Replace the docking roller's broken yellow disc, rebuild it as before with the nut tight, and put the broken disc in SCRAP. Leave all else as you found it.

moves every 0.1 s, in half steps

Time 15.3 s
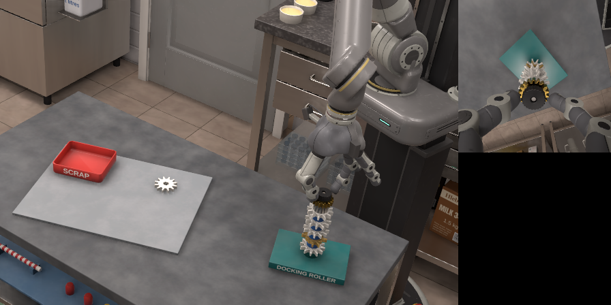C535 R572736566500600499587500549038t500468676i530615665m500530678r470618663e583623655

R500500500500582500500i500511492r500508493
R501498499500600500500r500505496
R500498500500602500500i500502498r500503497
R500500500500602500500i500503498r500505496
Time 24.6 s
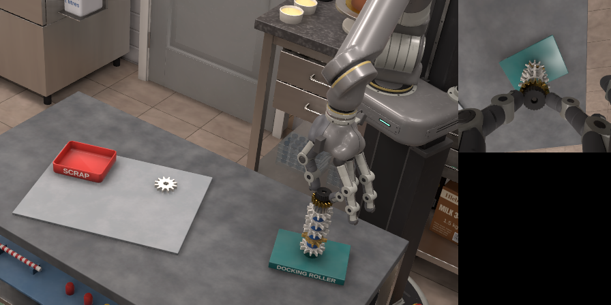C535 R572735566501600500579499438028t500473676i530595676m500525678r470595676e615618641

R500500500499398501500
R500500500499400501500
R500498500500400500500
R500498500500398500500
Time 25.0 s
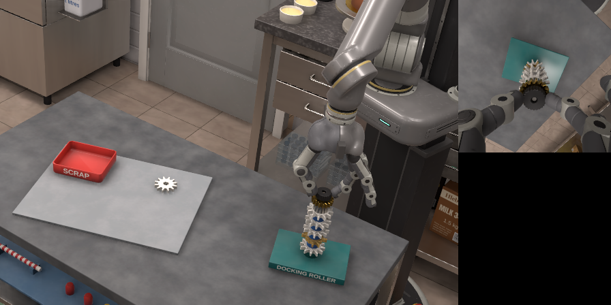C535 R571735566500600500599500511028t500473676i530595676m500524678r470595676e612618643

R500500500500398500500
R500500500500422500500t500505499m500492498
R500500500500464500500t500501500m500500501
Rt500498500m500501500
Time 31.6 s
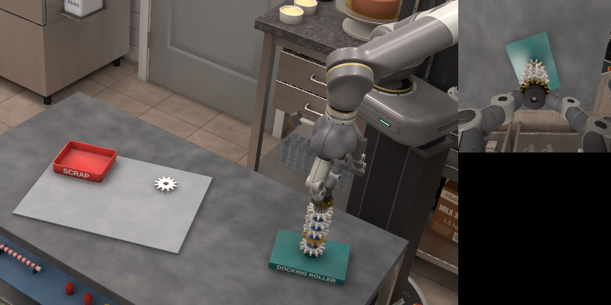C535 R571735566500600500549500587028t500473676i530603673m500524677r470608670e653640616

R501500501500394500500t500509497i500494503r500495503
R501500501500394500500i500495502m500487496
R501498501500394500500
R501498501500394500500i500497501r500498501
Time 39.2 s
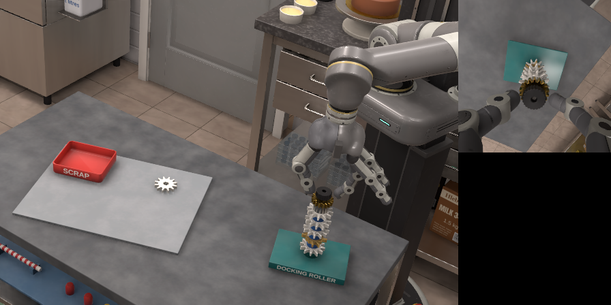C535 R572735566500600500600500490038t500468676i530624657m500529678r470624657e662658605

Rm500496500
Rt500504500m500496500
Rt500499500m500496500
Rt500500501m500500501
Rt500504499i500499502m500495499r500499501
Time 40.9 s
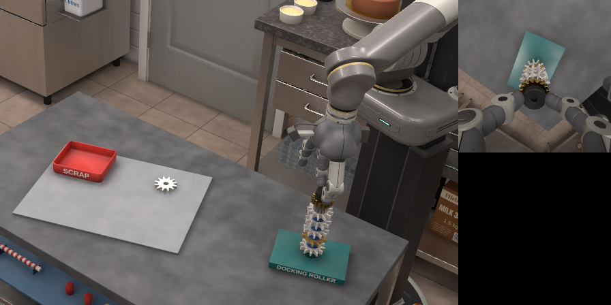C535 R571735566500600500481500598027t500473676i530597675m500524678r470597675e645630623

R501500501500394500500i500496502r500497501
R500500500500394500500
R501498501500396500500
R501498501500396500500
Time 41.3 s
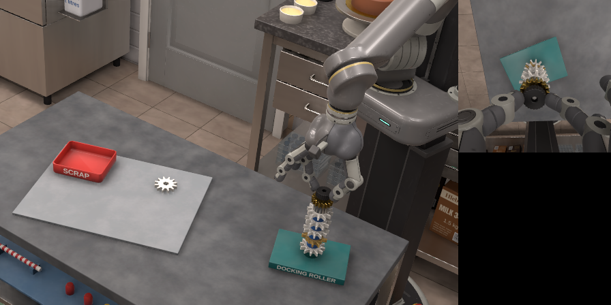C535 R571735566500600500416500554027t500474676i530595676m500524678r470595676e635624630

R501498501500394500500
R501498501500394500500
R501498501500394500500e474490516
R501498501500394500500
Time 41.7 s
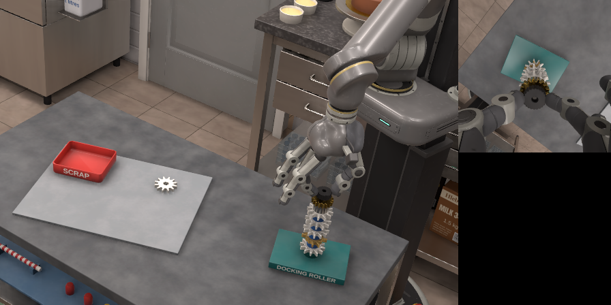C535 R571735566500600500403500475027t500474676i530595676m500524678r470595676e628620634

R501498501500394500500
R500498503500394500500
R500498500500394500500
R500498500500394500500
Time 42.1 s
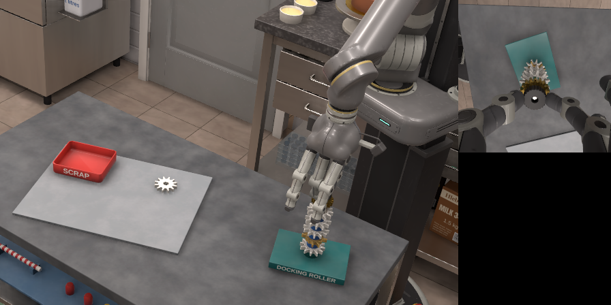C535 R572735566500600500452500412027t500474676i530595676m500524678r470595676e622619638

R501498501500396500500
R500498500500398500500e488498508
R500498500500400500500
R501498501500400500500
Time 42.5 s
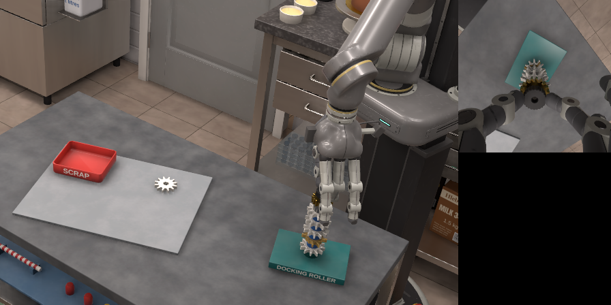C535 R572734566500600500528500404027t500474676i530595676m500524678r470595676e618618640

R500498500500400500500
R500498500500398500500
R501498501499398501500
R501498501499400501500
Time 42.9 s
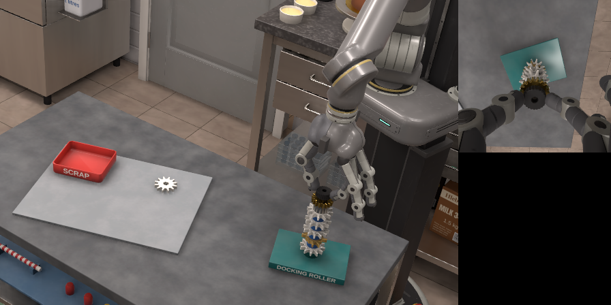C535 R571734566500600499587500452027t500474676i530595676m500524678r470595676e614618642

R500498500500400500500
R500500500500398500500e491500502
R501498501500398500500
R501498501500400500500
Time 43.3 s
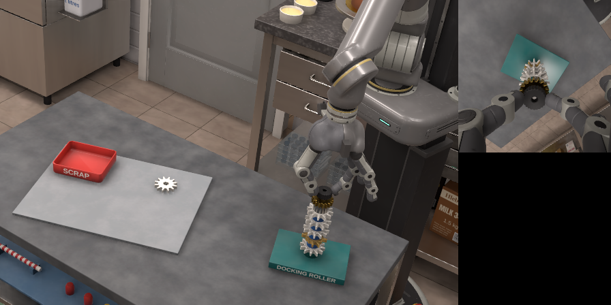C535 R571734566500600500596500527027t500474676i530595676m500524678r470595676e612617643

R500498500500416500500
R500496500500454500500
hold
hold
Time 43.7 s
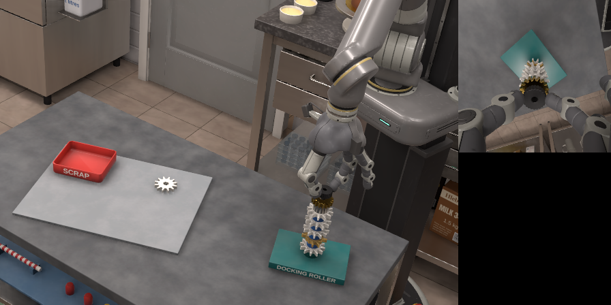C535 R572734566500600500584500554027t500474676i530595676m500524678r470595676e610617644

R500498500
hold
hold
R499488501
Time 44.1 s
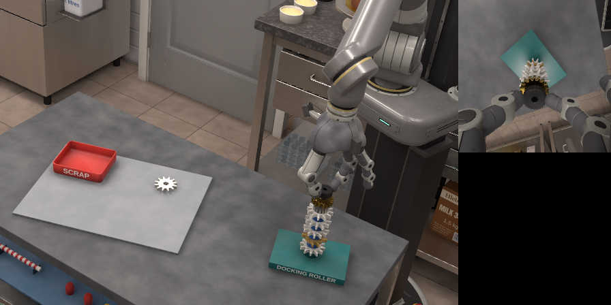C535 R572733566500600500584500554027t500474676i530595676m500524678r470595676e610617644

R494474503
R487468506500504500500
R475470509500510500500
R454478512500518500500
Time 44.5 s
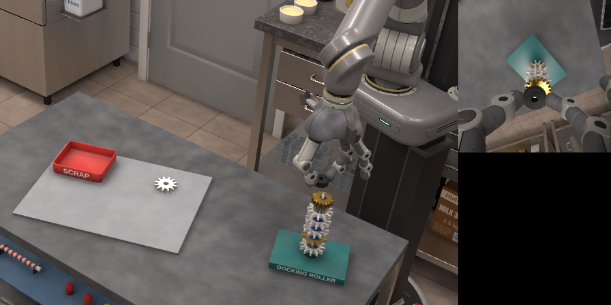C535 R567727568500600499587500549027t500474676i530595676m500524678r470595676e610616647

R435490518500528500500
R419500524501534499500
R412504525500534500500
R421510523500532500500
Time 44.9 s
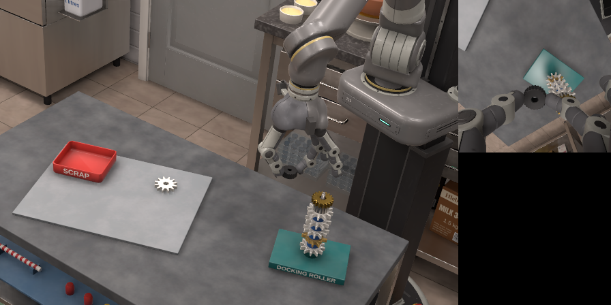C535 R550727573500600500596500527027t500474676i530595676m500524678r470595676e605618645

R432516520500528500500
R435526518501526501500
R431534519500526503500e474520475
R427550520499528501500e468526470
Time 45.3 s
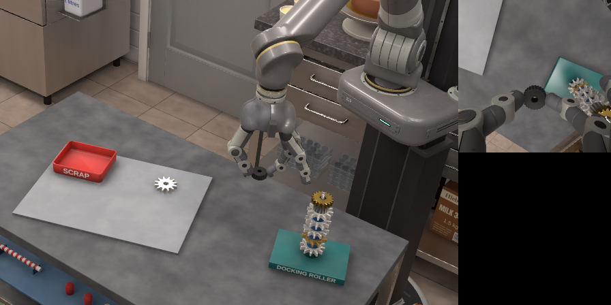C535 R535733577500600500600500506027t500474676i530595676m500524678r470595676e599622641

R422560521500530500500e458532468
R419568524500530500500e452538468
R421570523499530501500
R422568524499530501500
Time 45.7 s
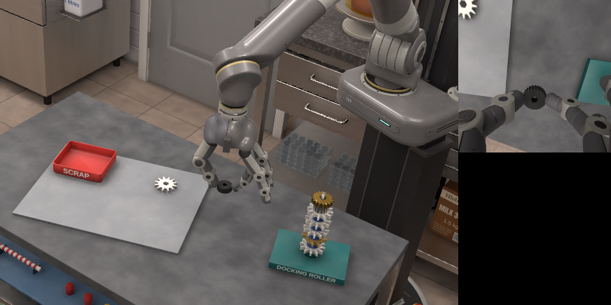C535 R517748582501600500598499482027t500474676i530595676m500524678r470595676e588630633

R424568523499530501500
R421570523500530503500
R422568521500530503500
R428564519499530501500
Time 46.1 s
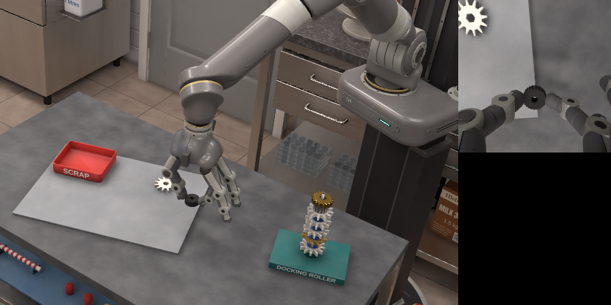C535 R500763586501600501592500460027t500474676i530595676m500524678r470595676e576642628

R438558518499526501500
R461546511499514501500
R484532503499504501500
R497516500
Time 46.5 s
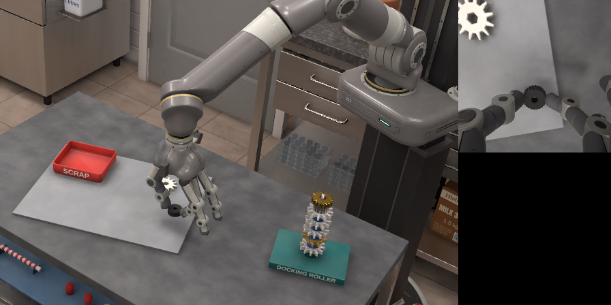C535 R493773589501600500587499451027t500474676i530595676m500524678r470595676e568651626

R500504500
hold
hold
R500506500
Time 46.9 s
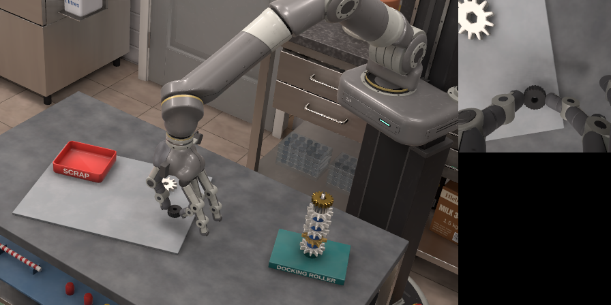C535 R493773588500600500587500451027t500474676i530595676m500524678r470595676e568651626

R500514500
R500518500e501510489
R500520500e501510489
R501520499e497510494
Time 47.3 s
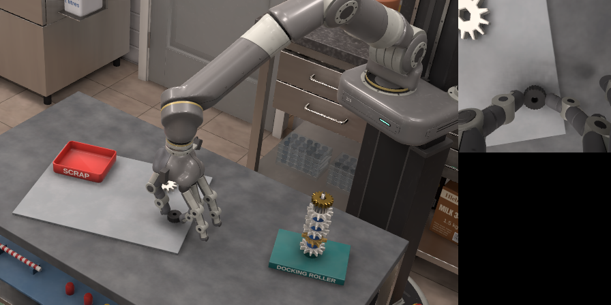C535 R493777588500600500587500451027t500474676i530595676m500524678r470595676e567653624

R500516500t500507498m500489497e496508498
R499508501t500502499m500496499
Rt500499500m500501500
Rt500498500m500502500
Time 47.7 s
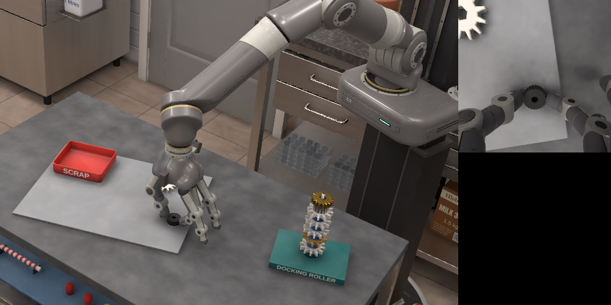C535 R493779588500600500587500451030t500473676i530595676m500526678r470595676e567654624

Rt500497500m500503500
Rt500496500m500504500
Rt500496500i500514492r500514493
Rt500497500i500517491r500520489
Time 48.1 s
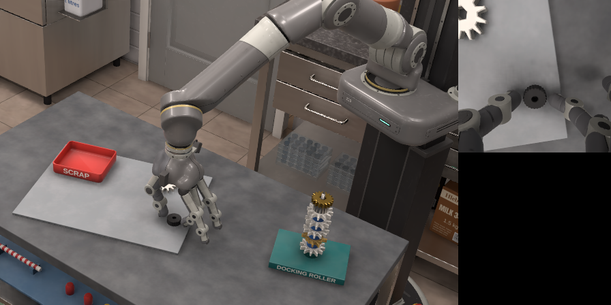C535 R493779588500600500587500452038t500469676i530602673m500530678r470603673e567654624

Rt500498500i500517490r500519488
Ri500515490r500515489
Ri500513490r500511491
hold
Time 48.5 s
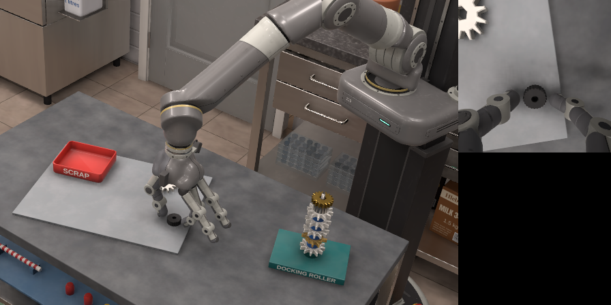C535 R493779588500600500587500452039t500467676i530621660m500530678r470622659e567654624

Ri500505495r500504497
hold
hold
R503488500t500492500i500501499m500508500
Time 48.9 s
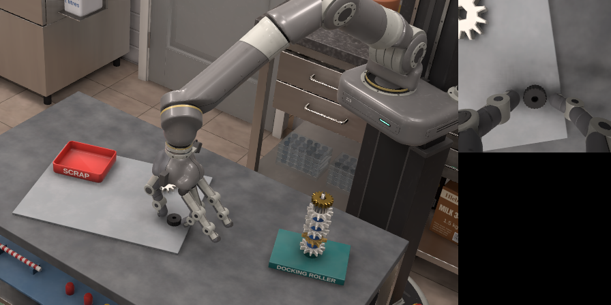C535 R493779588500600500587500452040t500467676i530624657m500531678r470625657e567654624

R507476499t500486500i500501500m500514500
R524458494499502501500
R543444488
R558434483497500503500
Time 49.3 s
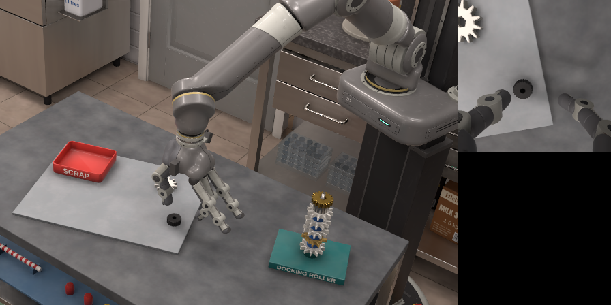C535 R500768587499600498587500451065t500455676i530625657m500543678r470624657e572647626

R565430482
R568430482496500501500m500501500
R569430481
R570430483497500500500e564450520
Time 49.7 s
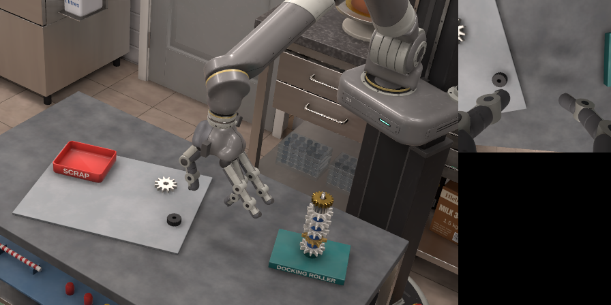C535 R515753582497600495587500451067t500454676i530625657m500544678r470624657e585633631

R569430481497500500500
R570430480499500501500
R569430481499500501500
R569432481496500501500
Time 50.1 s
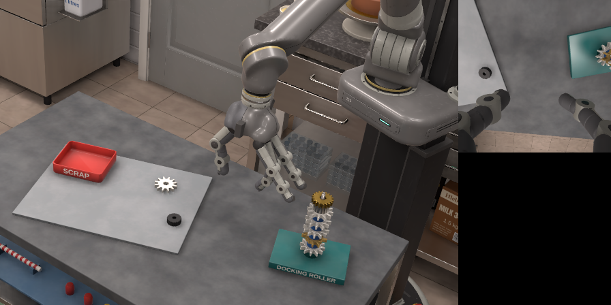C535 R530737578495600492587500451067t500454676i530625657m500544678r470624657e599623638

R572434481
R578444479497500500500
R585456475496500501500
R592470474496500501500
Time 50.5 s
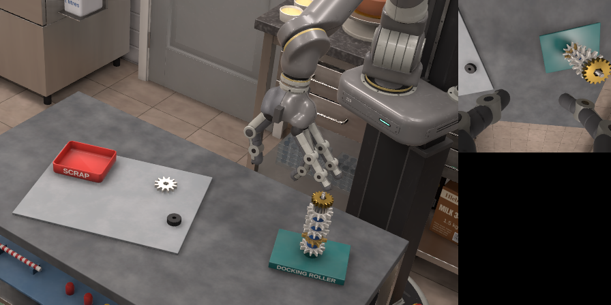C535 R548726573494599489587500451067t500454676i530625657m500544678r470624657e610616647

R595482474496500501500
R592494477497500503500
R586504476497500503500
R566522481496498501500
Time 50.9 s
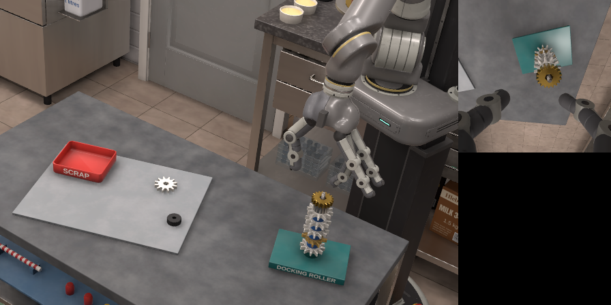C535 R567726568491599486587500451067t500454676i530625657m500544678r470624657e617613654

R543538488
R522540494
R509530498
R503514500
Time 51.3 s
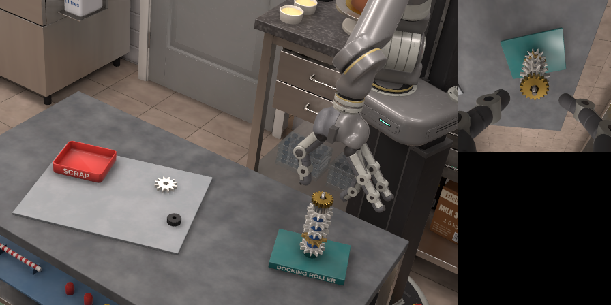C535 R572733567492599485587500451067t500454676i530625657m500544678r470624657e618613652

hold
R499500501
hold
R500502500
R500508500
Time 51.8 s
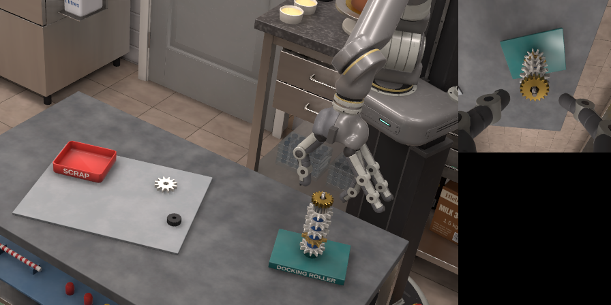C535 R572733567492599485587500451067t500454676i530625657m500544678r470624657e617614651

R500520500
R500534500499500501500
R500544500m500499500
R500544500t500504500i500499501m500493499r500499500e500510473
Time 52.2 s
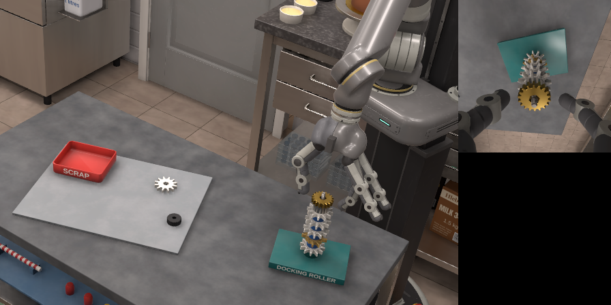C535 R572740567492598485587500451067t500454676i530625657m500544678r470624657e617615648

R500540500500500500500t500502500i500500499m500498500r500500499
R500532500t500506499i500499501m500492499r500499501
R499524501t500501500i500502498m500502500r500502499
R499512501t500499500
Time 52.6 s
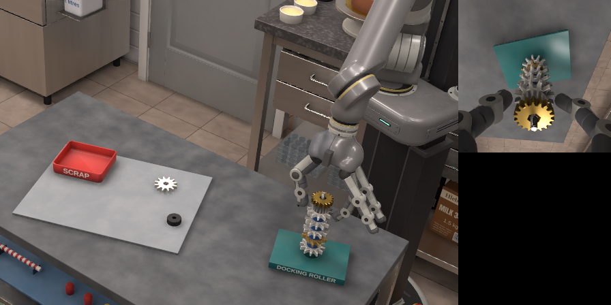C535 R572748567492598485587500451057t500458675i530623659m500538677r470625657e616617643

Ri500502498
Ri500502498
Rt500504500m500496500
hold
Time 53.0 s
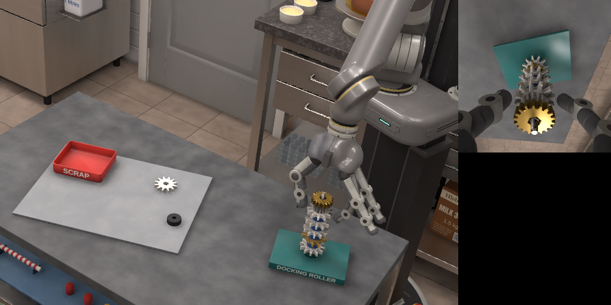C535 R572748567492598485587500451059t500457676i530622659m500540678r470624658e616617643

Rt500505500m500496500
Rt500505500m500496500
Rt500505500m500496500
Rt500505500m500496500
Rt500501500m500499500
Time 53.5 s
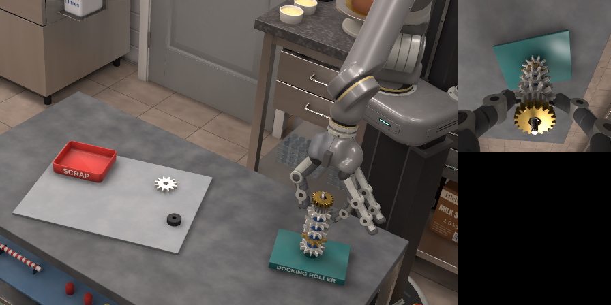C535 R572748567492598485587500451050t500463676i530622659m500536678r470624658e616617643

Rt500505499i500501499m500491498r500499501
Rt500510498i500497502m500483496r500495504
Rt500515496i500493506m500477494r500492507
Ri500492506m500479494r500492506
Rt500516496i500494504m500478494r500492506
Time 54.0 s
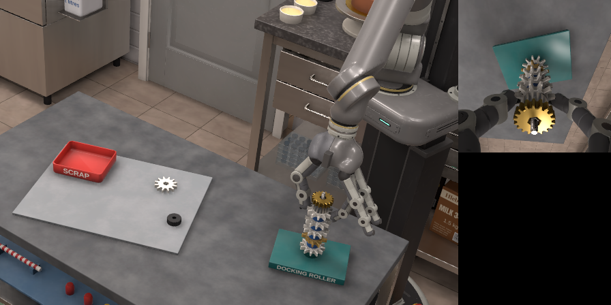C535 R572748567492598485587500451047t500464676i530614666m500534677r470617664e616617643

Ri500495503r500492506
Ri500493504r500492505
Ri500492505r500493505
R500496500i500492505
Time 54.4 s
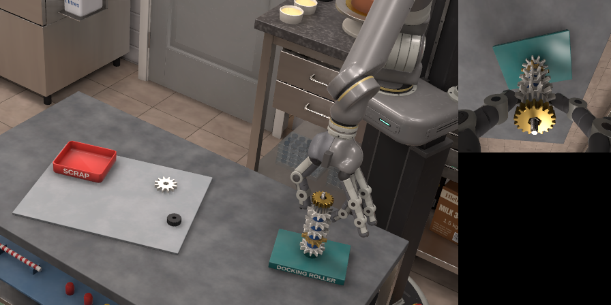C535 R572748567492598485587500451046t500464676i530606671m500534678r470607671e616617643

R500488500i500493504r500496502
R500472500i500496502r500501499
R501448501
R500426503i500498501r500498501
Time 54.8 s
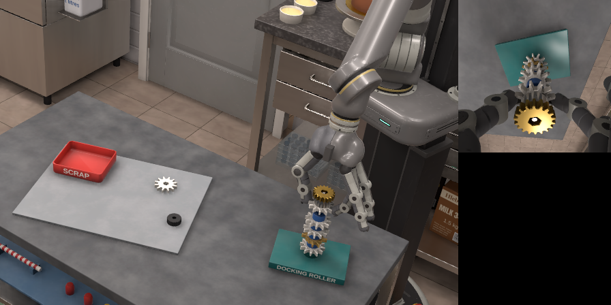C535 R572742567491598484587500451046t500464676i530599675m500534678r470606671e617615647

R494418503
R486424505
R464448511i500498500r500497501
R441470515
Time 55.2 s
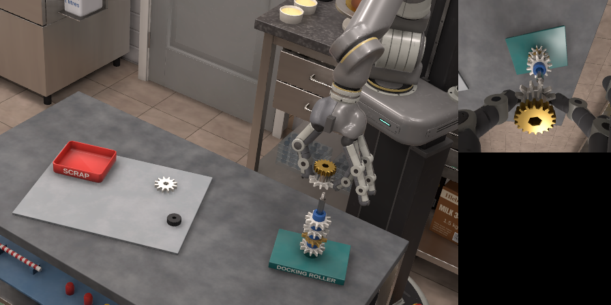C535 R568727568491598484587500451046t500464676i530597675m500534678r470602673e618612654

R421488520i500498501r500497501
R408500526i500498501r500495502
R404512527
R406522528r500496502
